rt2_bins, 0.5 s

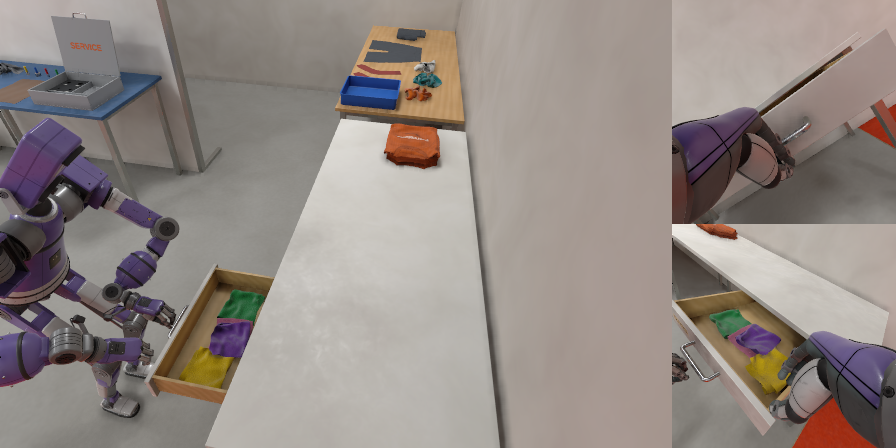R 482 -249 898, -14 23 -96, 92 40 -4, 30, tips 15 24 124, 21 69 125, 4 69 125, -13 70 122. L 405 -22 704, 50 0 -87, -87 0 -50, 0, tips 14 -41 123, 22 -51 126, 4 -50 125, -12 -51 122. Base. Camera 1156 -747 1956, -13 74 -66, 98 19 2

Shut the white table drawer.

0 128 128 128 128 128 128 175 128 128 128 128 128 128 128 128 128 128 128 128 145 128 128 128 128 128 255 129 127 129 128 128 128 128 129 128 128 128 128 128 128 128
